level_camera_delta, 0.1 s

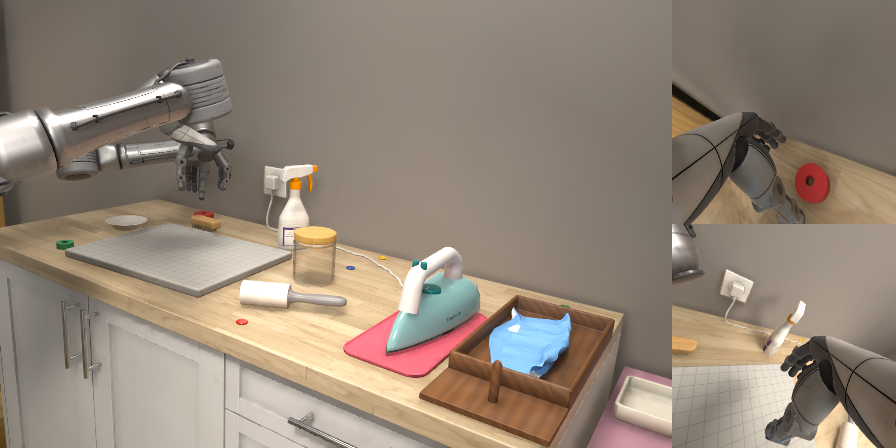R -309 286 1412, 1 100 1, 95 -1 33, 76, tips 11 5 134, 24 97 135, 7 97 135, -11 97 131. L -398 390 1804, 0 100 1, 37 1 -93, 96, tips 9 5 134, 25 -107 135, 7 -107 135, -11 -108 132. Base. Camera 471, 1 25 97, 100 -5 0

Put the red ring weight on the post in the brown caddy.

R499500500500500500501t500500500i500500500m500500500r500500500 L507502497500497500500t500500500i500500500m500500500r500500500 B500500500
